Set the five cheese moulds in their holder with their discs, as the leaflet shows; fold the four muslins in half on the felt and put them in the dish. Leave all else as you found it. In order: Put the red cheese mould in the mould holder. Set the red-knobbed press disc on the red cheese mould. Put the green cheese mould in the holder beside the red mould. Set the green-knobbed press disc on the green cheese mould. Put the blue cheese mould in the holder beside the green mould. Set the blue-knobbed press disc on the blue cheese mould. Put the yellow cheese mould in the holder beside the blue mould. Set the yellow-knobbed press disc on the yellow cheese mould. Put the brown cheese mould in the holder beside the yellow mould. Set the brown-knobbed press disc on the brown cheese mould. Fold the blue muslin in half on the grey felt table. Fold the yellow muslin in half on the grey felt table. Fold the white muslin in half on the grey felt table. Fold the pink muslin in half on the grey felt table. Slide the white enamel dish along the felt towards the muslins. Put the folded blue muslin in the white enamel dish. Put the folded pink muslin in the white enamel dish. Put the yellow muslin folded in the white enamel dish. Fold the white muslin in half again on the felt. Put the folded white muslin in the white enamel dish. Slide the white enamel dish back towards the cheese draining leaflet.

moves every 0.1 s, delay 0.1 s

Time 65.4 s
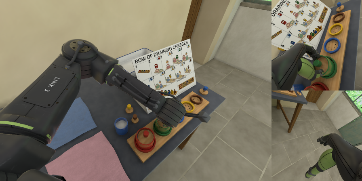C544 R645594219499600500531500595096t515488623i521606624m504606625r487607622l472604602e592592164 L531617327500600500484500401048t515485625i524421625m507422626r490458561l479461556e460545332 E518545

Li500491500r500500502l500500502
Lr500500502
Ll500500502
Lr500501501
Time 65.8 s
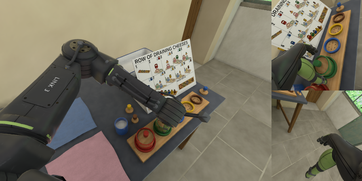C544 R645594219499600500531500595096t515488623i521606624m504606625r487607622l472604602e592592164 L531617327500600500484500401088t515505624i524402625m507402626r490459565l479461559e460545332 E518545

Lr500501501
L499498501
L499490501r500501501
L499481500
L498477500
L499478500
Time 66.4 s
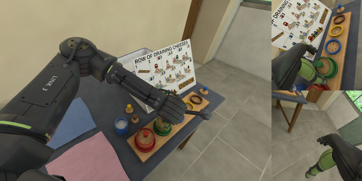C544 R645594219499600500531500595096t515488623i521606624m504606625r487607622l472604602e592592164 L531613327501600500484500401088t515505624i524402625m507402626r490460566l479461560e459543331 E518545

L499486500
hold
hold
hold
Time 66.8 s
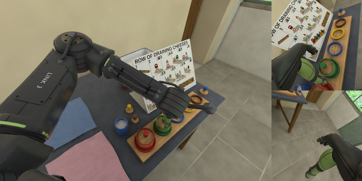C544 R645594219499600500531500595096t515488623i521606624m504606625r487607622l472604602e592592164 L531607327501600500484500401088t515505624i524402625m507402626r490460566l479461560e458540331 E518545

L491499502500497500500e496496500
L482499504500493500500
L471499506500489500500
L464500507500486500500
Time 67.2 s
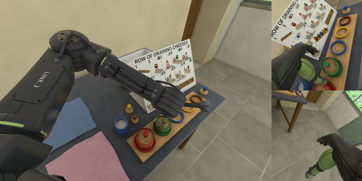C544 R645594219499600500531500595096t515488623i521606624m504606625r487607622l472604602e592592164 L526607328500600500491500400088t515505624i524402625m507402626r490460566l479461560e455539331 E518545

L461500506500485500500
L461500504500484500500e476498500
L461499502500484500500e476498499
L462499501500485501500e478499498
